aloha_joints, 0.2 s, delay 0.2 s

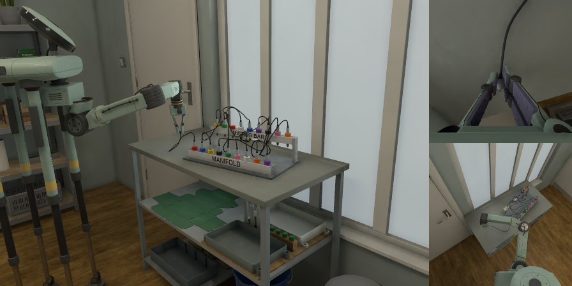R joints 13 107 -89 97 -74 86 163, 650 318 853, 3 4 -100, -98 -19 -3, 11. Torso joints 573. Base. Camera 786 -1586 1313, 3 96 -27, 100 -4 -4
[0.233, 1.870, -1.562, 1.694, -1.296, 1.504, 2.838, 0.09, 0.573, 0.000, 0.000, 0.000]

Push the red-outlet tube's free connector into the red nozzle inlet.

[0.640, 1.882, -1.313, 2.023, -1.453, 1.297, 2.767, 0.00, 0.574, 0.000, 0.000, 0.000]
